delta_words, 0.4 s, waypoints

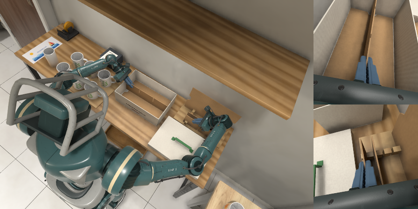R 347 1060 521, -52 78 36, 56 0 83, 2. L -47 1065 757, 62 68 -39, -54 1 -84, 2. Base. Camera 1149, 9 86 50, 99 -11 0

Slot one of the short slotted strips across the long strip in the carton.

R left 5 up 113 near 1 cw 1 close 2 L right 0 close 2
